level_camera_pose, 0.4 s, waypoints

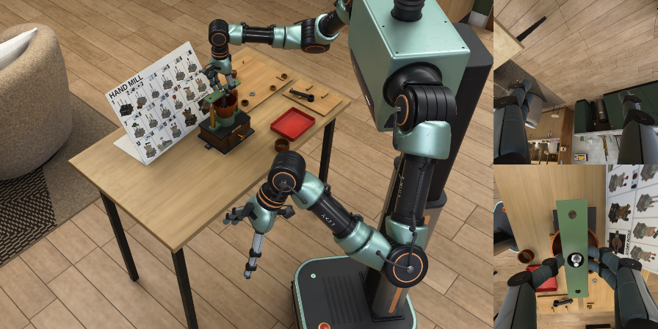R -112 1158 1464, -1 100 0, -73 -1 69, 30, tips 0 -24 145, 12 23 147, -12 23 146. L -36 971 664, -43 89 -13, 27 0 -96, 126, tips 0 75 145, 12 -74 147, -12 -74 147. Base. Camera 1382, -2 73 69, 100 2 0
R472790616499600500427499569030t500500500i500500500m500500500 L491743416457589487527500404126t500500500i500500500m500500500 B500500500

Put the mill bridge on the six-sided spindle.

R472793617499600500427499569015t500526489i500478492m500480493
